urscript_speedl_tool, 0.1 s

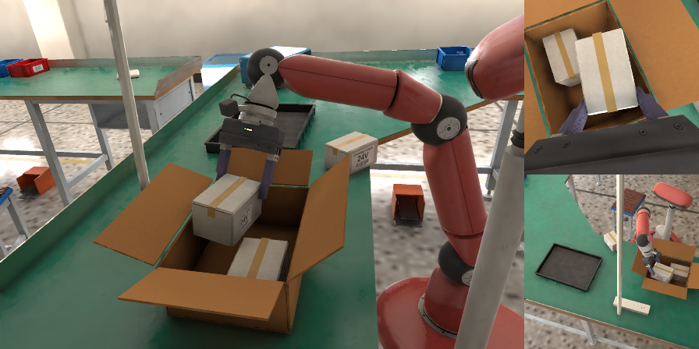R -64 354 612, -28 86 -42, -91 -9 41, 79. Camera 475, -3 47 88, 100 7 0

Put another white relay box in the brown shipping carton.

speedl(in_tool([0.007, 0.008, 0.093, 0.11, -0.07, -0.11]), a=5)
rq_move(112)
